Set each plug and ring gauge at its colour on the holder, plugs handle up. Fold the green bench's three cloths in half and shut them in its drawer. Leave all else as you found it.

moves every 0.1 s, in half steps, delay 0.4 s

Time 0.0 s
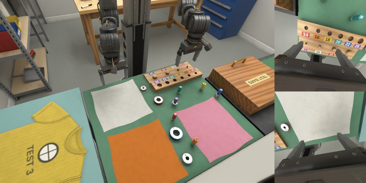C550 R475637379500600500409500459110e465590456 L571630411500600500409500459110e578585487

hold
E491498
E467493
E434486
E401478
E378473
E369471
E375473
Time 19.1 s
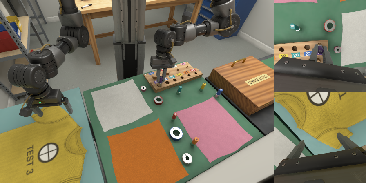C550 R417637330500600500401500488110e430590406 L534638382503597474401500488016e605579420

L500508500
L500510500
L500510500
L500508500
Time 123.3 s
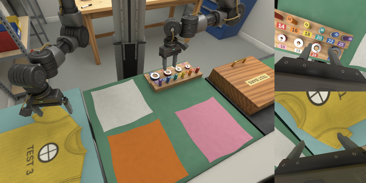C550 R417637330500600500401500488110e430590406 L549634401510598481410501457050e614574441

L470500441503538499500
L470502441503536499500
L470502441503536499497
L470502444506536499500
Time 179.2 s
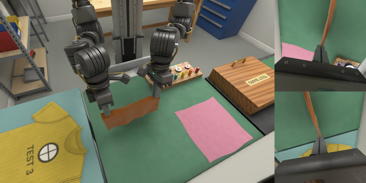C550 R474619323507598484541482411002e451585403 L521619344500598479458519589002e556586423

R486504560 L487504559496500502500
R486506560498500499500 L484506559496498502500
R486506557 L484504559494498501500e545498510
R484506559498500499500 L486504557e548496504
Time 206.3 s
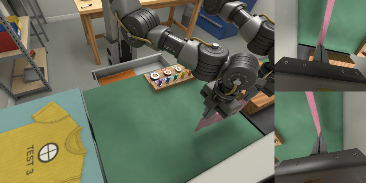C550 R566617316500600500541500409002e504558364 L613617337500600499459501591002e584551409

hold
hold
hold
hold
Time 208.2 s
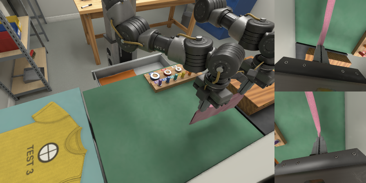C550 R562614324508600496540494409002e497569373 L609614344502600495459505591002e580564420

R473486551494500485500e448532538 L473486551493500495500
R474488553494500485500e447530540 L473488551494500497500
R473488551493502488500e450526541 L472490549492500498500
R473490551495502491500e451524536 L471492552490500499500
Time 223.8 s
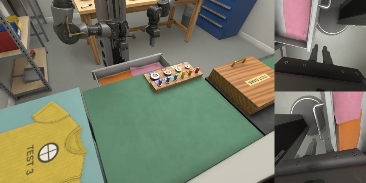C550 R479661457503600494541493409027e421588412 L531648481503600494459506591016e576575543

R499528498
R499514498500500500500
hold
hold
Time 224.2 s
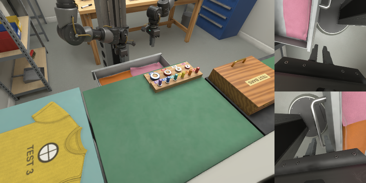C550 R478671457503600494541493409027e425588410 L531648481503600494459506591016e576575543

hold
hold
R500500500500500500493
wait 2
R501498502500500500493
R501498502500500500493
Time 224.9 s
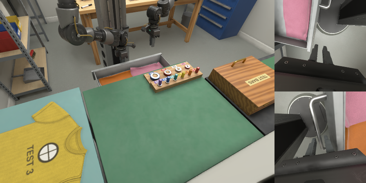C550 R478674457503600494541493409027e427588410 L531648481503600494459506591016e576575543

R500500500500500500494
R498500501500500500495
hold
hold
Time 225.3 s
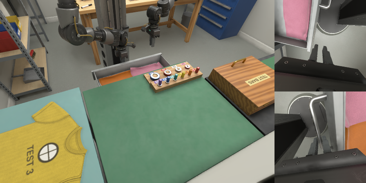C550 R478674457503600494541493409013e427588410 L531648481503600494459506591016e576575543

R498500501500500500496
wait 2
R502500495499500498500
R506500485497500499500
R511500474495500498500
R514500467494500497500
R516502459491502496500
R519502455491502496500
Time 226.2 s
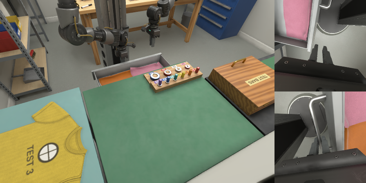C550 R478674457503600493541493409012e427588410 L531648481503600494459506591016e576575543

R521502450491502496500
R522502445488500495500
R524500444488500495500
R524500444488502495500
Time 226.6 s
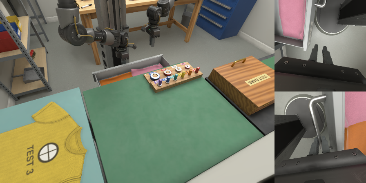C550 R481674451505599490541489410012e429587407 L530648481503600494459506591016e576575543

R526500443488502495500
R524500444485502494500
R524500444485502494500
R525500445488502495500
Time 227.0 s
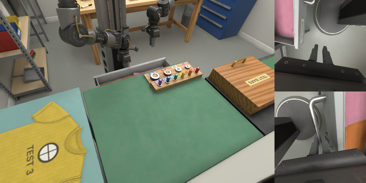C550 R485674442508598484541482411012e432586401 L530648481503600494459506591016e576575543

R522500449492502498500e517488477
R520500453
R518500458
R517500461
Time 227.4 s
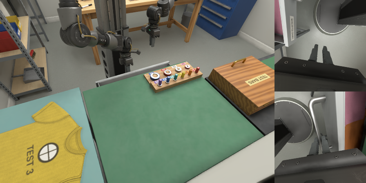C550 R490674431512596475540473413012e436583396 L530648481503600494459506591016e576575543

R514500467
R511500474
R508500482
R506500485
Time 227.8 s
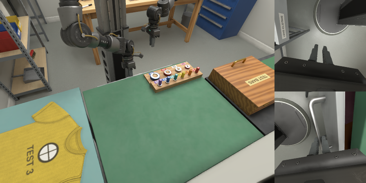C550 R494674421513595472540470413012e438582392 L530648481503600494459506591016e576575543

hold
R503500496
hold
hold
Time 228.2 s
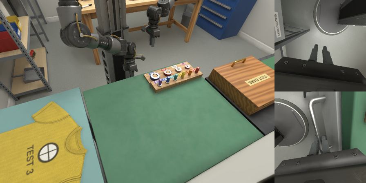C550 R497674416513595472540470413012e438581391 L531648481503600494459506591016e576575543

R501500497
R503500496
hold
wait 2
R503500496
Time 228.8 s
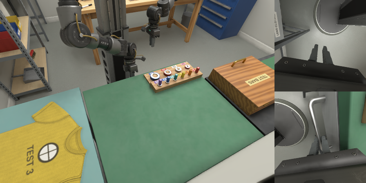C550 R497674415513595472539469413012e438581390 L530648481503600494459506591016e576575543

R503500494
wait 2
R501500497499500498516
R500500500
hold
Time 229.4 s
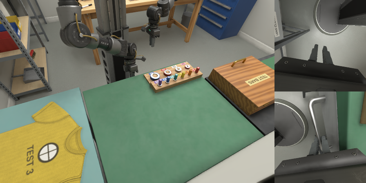C550 R498674414513595472539469413012e438581390 L530648481503600494459506591016e576575543

hold
R499500503
hold
hold
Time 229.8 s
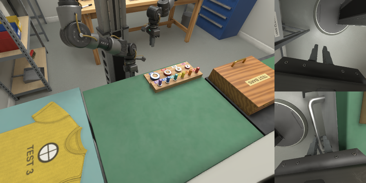C550 R498674414513595472539469413027e438580390 L531648481503600494459506591016e576575543

hold
R497486504 L500500500500500500540
R496470509 L500500500500500500540
R492456515501500502500 L500500500500500500540
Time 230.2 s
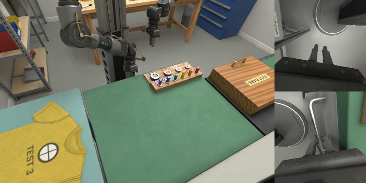C550 R498674414513595472539469413028e438581390 L531648481503600494459506591016e576575543

R489450522501500502522 L498500501500500500540
R481446531505500504500 L500500500500500500540
R475446541509500504540 L500500500500500500540
R468450549512500505540 L498500501500500500540
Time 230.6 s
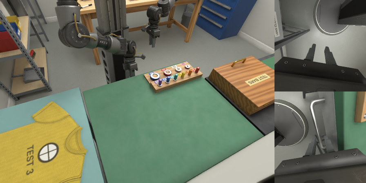C550 R497668416513595472539469413028e435581390 L531649481503600494459506591045e576575543

R465454553509500504540 L500498500500500500535
R462460552509502504532
R464464551509502504531
R465468549509500504500
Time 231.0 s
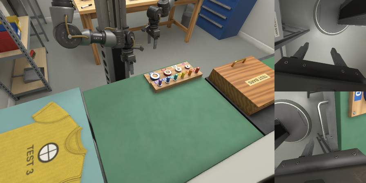C550 R493658423511597477540474412051e427582394 L530649481503600494459506591082e576575543

R472474540507500505509
R479480532505500504500
R486486524504500503500
R492492511
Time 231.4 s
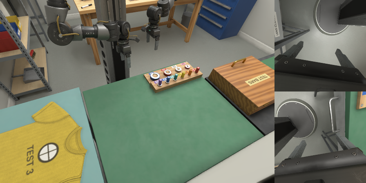C550 R484649435507599485540483410103e413586408 L531648481503600494459506591110e575575544

R497498504
hold
hold
hold
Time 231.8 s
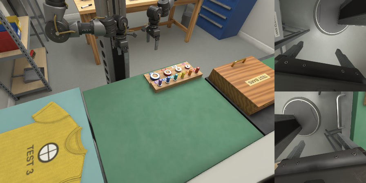C550 R481646440505599488541486410110e409586414 L531648481503600494459506591110e575575544

hold
hold
hold
hold
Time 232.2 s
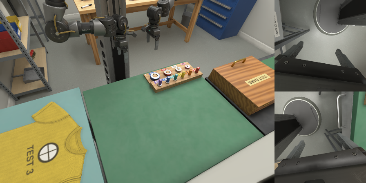C550 R481646440505599487541486410110e409586414 L531648481503600494459506591110e575575544

hold
hold
hold
hold
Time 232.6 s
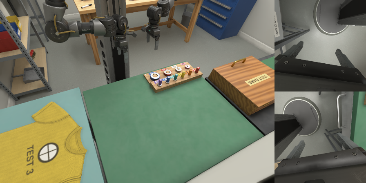C550 R481646440505599487541486410110e409586414 L531648481503600494459506591110e575575544

hold
hold
hold
hold
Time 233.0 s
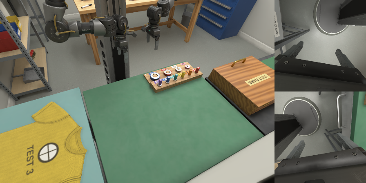C550 R481646440505599487541486410110e409586414 L531648481503600494459506591110e575575544

done
